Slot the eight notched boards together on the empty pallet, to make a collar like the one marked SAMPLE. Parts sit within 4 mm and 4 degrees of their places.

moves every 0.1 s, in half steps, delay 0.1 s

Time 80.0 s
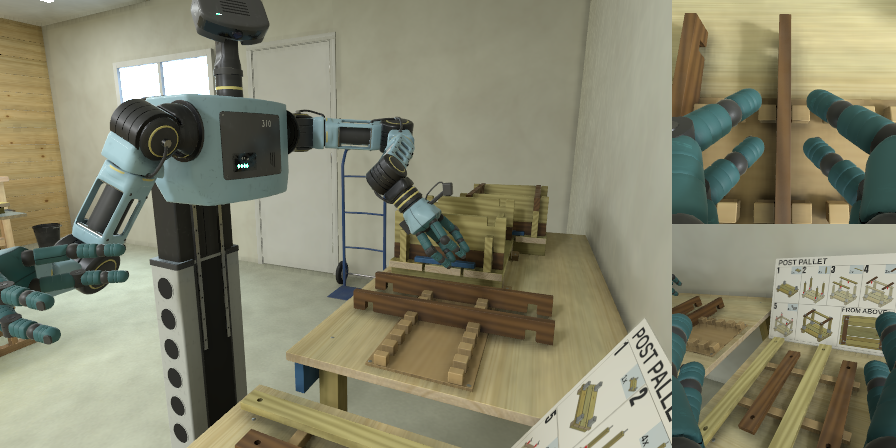C511 R428535358600507498497512401112t519434631i519566631m481566631r481434631e380550433 L560556452562573470456501410027t519522631i519478631m481478631r481522631e541493541

L498592504
L500568504
L497540505
hold
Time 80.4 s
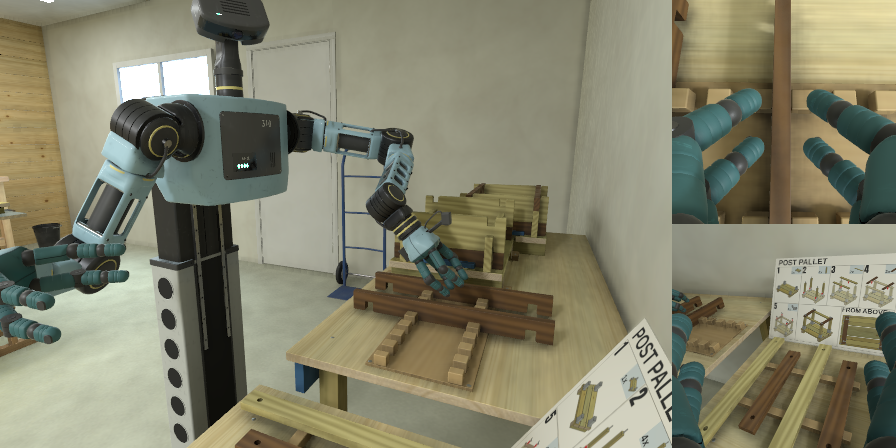C511 R428535358600507498497512401112t519434631i519566631m481566631r481434631e380550433 L560570451561573469455500411027t519522631i519478631m481478631r481522631e540501538

hold
hold
L501500503
L501502503
L503518504
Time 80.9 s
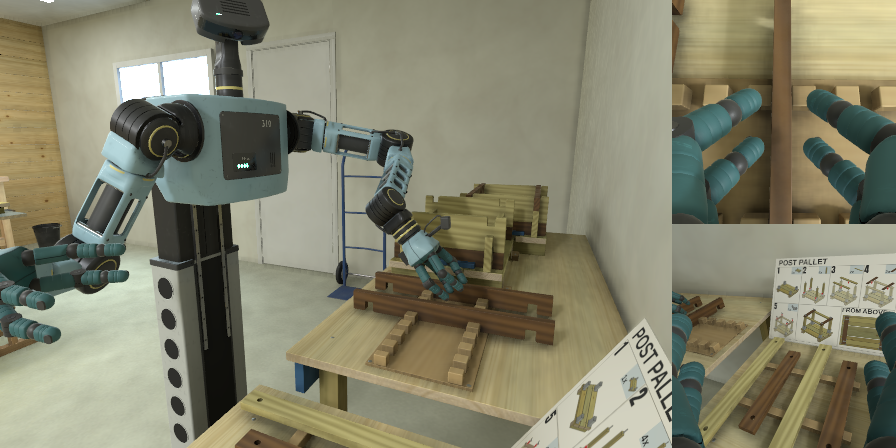C511 R428535358600507498497512401112t519434631i519566631m481566631r481434631e380550433 L560571452561573469455500411027t519522631i519478631m481478631r481522631e540502538

L505536504
L502552505
L500560504501500503500e494520486
L500558504e492524485
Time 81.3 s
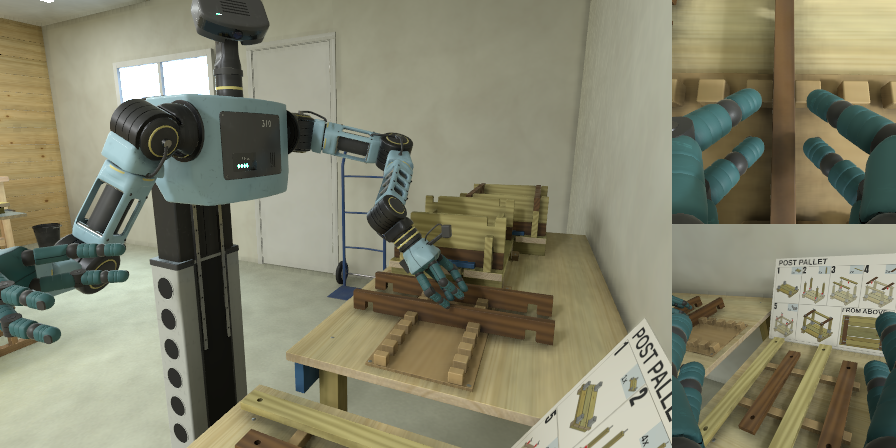C511 R428535358600507498497512401112t519434631i519566631m481566631r481434631e380550433 L560577452561573469455500411027t519522631i519478631m481478631r481522631e539505538

L499554502e492522485
L498538504500500500500
L498524504t500496500i500505500m500505500r500496500
hold
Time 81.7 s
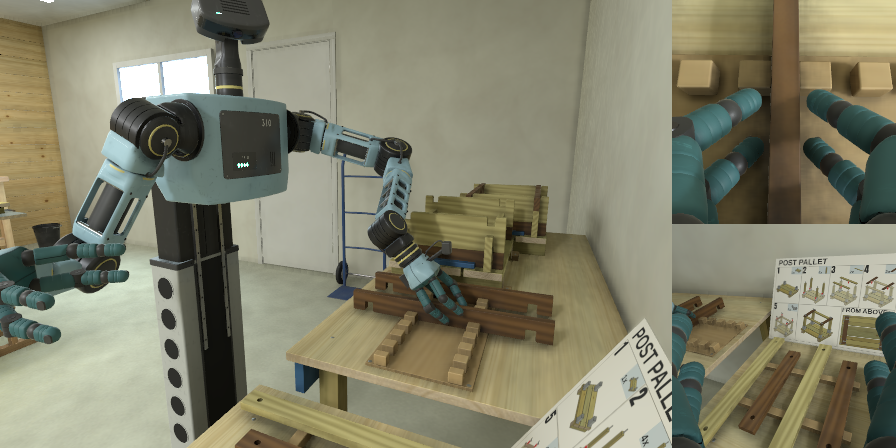C511 R428535358600507498497512401112t519434631i519566631m481566631r481434631e380550433 L560585452561574470455500411027t519522631i519478631m481478631r481522631e538508535

L499504502t500496500i500505500m500505500r500496500
Lt500496500i500505500m500505500r500496500
Lt500496500i500505500m500505500r500496500
Lt500496500i500505500m500505500r500496500
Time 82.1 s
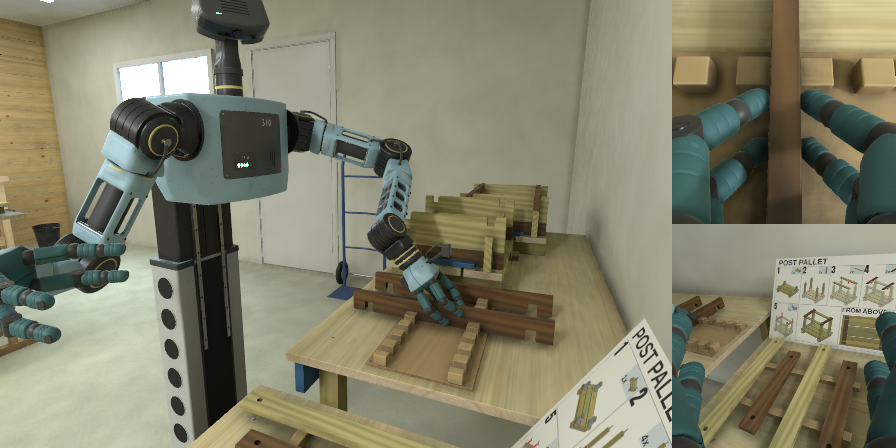C511 R428535358600507498497512401112t519434631i519566631m481566631r481434631e380550433 L560586452561573470455500411016t519517631i519484631m481484631r481517631e538509535

Lt500499500i500502499m500502499r500499500
Lt500489495i500518492m500518492r500483493
Lt500478489i500533480m500533480r500468482
Lt500472483i500541470m500541470r500460472
Lt500473484i500540471m500540471
L500498504
Lt500474485r500462473
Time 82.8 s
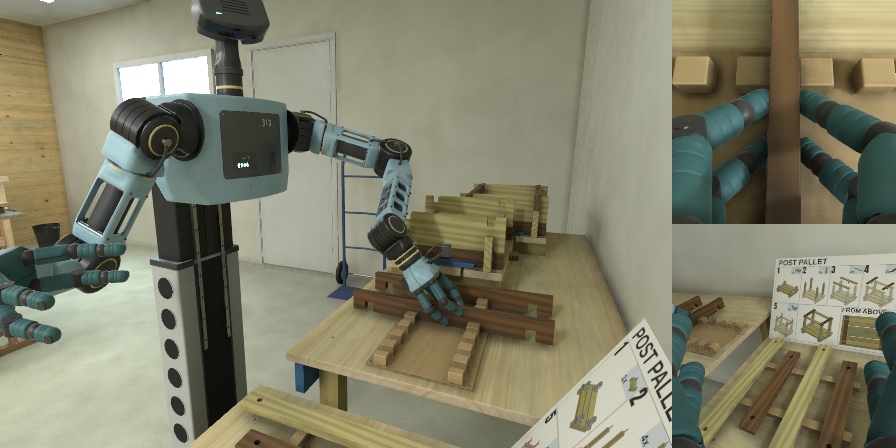C511 R428535358600507498497512401112t519434631i519566631m481566631r481434631e380550433 L561586452561574470455500411011t519514630i519486631m481487631r481514630e538509535

hold
hold
hold
L499478502
L499454502
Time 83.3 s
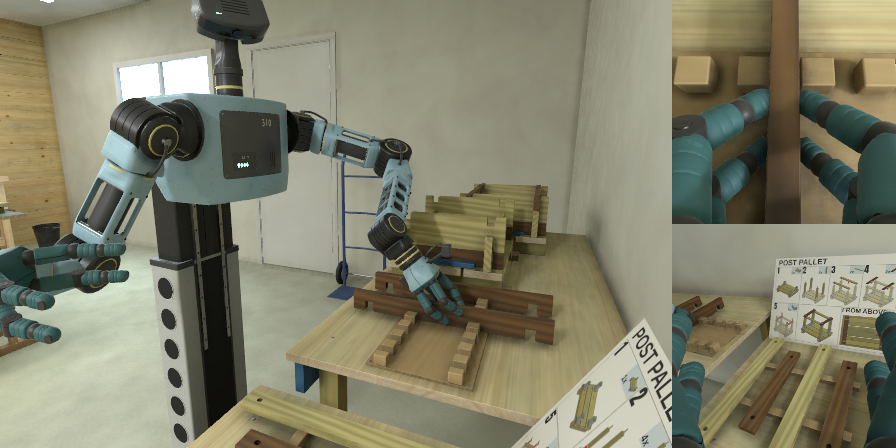C511 R428535358600507498497512401112t519434631i519566631m481566631r481434631e380550433 L561586452561574470455500411011t519514630i519486631m481487631r481514630e538509535

L499420502
L498392504
L500372504
L499360502
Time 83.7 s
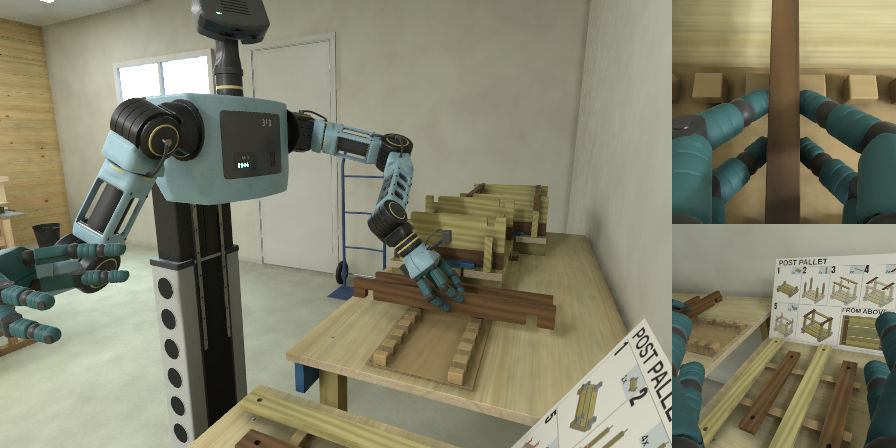C511 R428535358600507498498512401112t519434631i519566631m481566631r481434631e380550433 L561577452561573470455500411011t519514630i519486631m481487631r481514630e539504538

L499354502e509430522
L501352503e506428519
L505352509500496500500e502426519
L513358520500490500500
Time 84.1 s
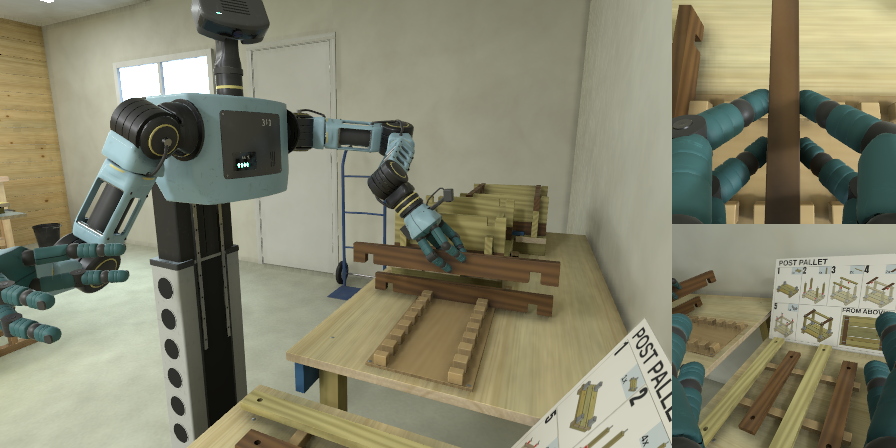C511 R428535358600507498498512401112t519434631i519566631m481566631r481434631e380550433 L561554452561573469455500411011t519514630i519486631m481487631r481514630e541494542

L528378543500480500500
L545406567500468500500
L556440585500458500500
L565466594500452500500
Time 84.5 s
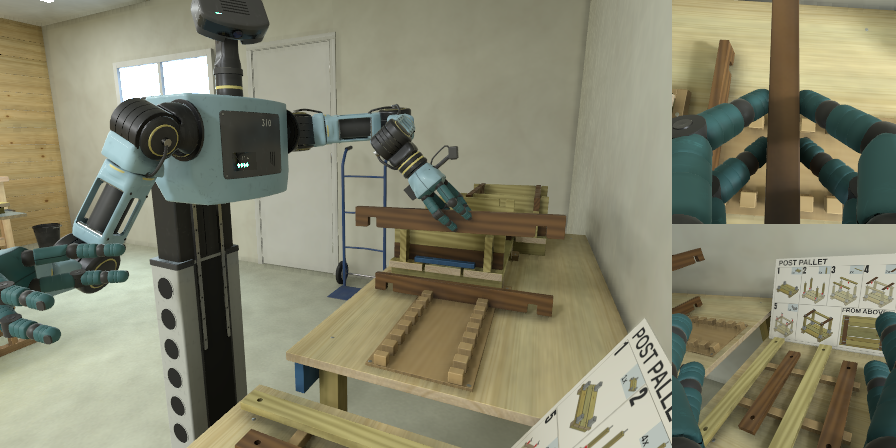C511 R428535358600507498498512401112t519434631i519566631m481566631r481434631e380550433 L564534457563573474463500407011t519514630i519486631m481487631r481514630e541485547

L567484600502450501500
L569494600502448501500
L566498601502448501500
L566500601501448498500
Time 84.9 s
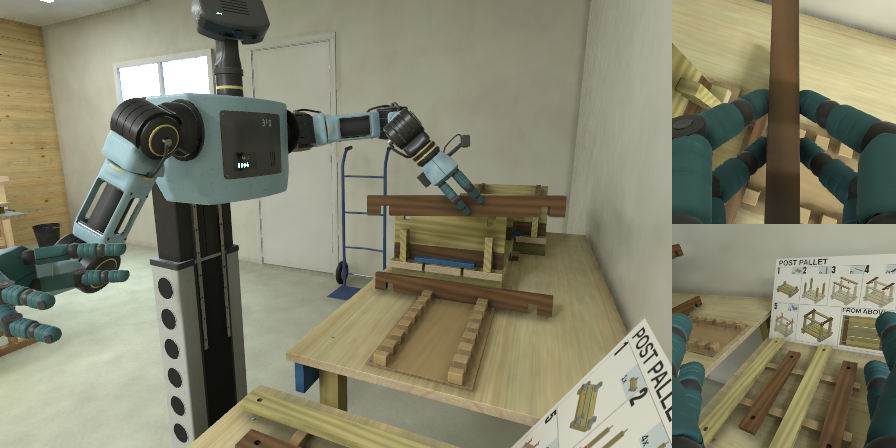C511 R428535358600507498498512401112t519434631i519566631m481566631r481434631e380550433 L575530473567574491488500401011t519514630i519486631m481487631r481514630e540484554

L566498601501448498500e494498530
L568498602501448498500e494498526
L565498603500448500500e495496520
L565500603502448501500
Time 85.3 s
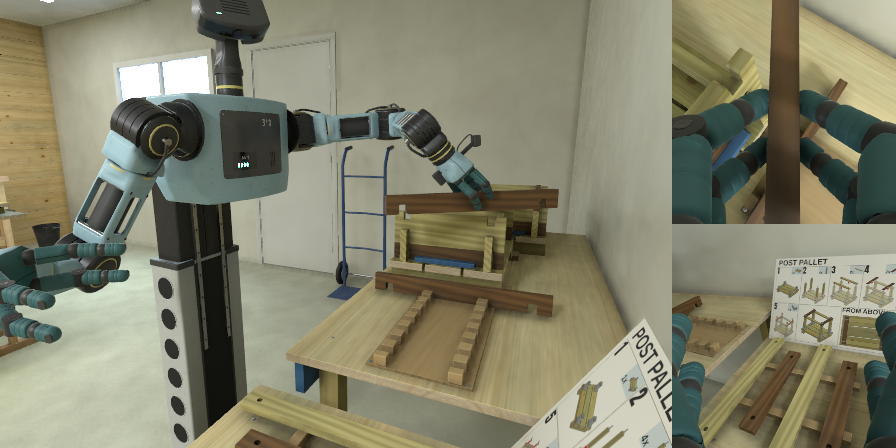C511 R428534358600507498497512401112t519434631i519566631m481566631r481434631e380550433 L584530487567573508512500401011t519514630i519486631m481487631r481514630e539484559

L564498602500448500500
L563498604500450500500
L563498604500450500500
L563498604500450500500
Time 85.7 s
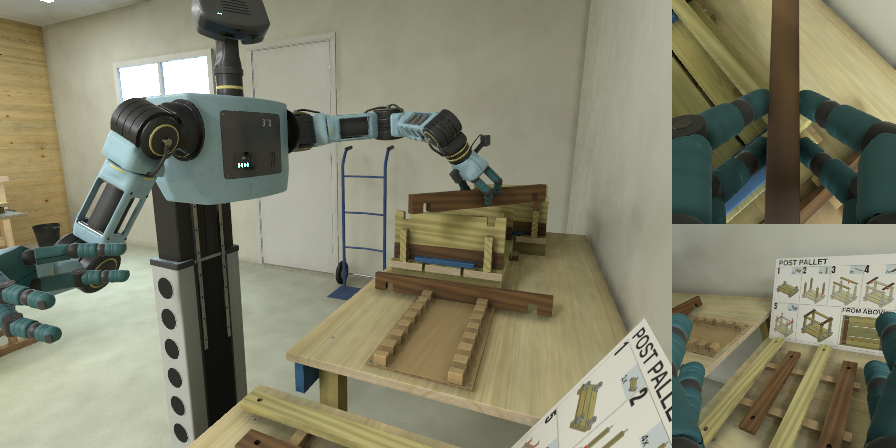C511 R428534358600507498497512401112t519434631i519566631m481566631r481434631e380550433 L596531505561574529542500409011t519514630i519486631m481487631r481514630e538484562

L562498606502448501500t500475486
L562498606503448499500
L560498605501448498500
L560500605501450498500
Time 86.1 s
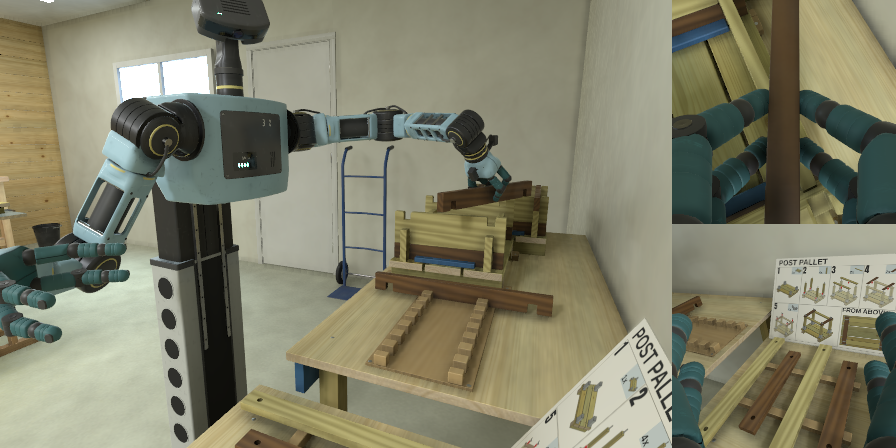C511 R428534358600507498497512401112t519434631i519566631m481566631r481434631e380550433 L606531522550574544566501424011t519514630i519486631m481487631r481514630e538485563

L557504601501452498500
L555510598501454498500
L544522579501462498500
L532528558501472498500
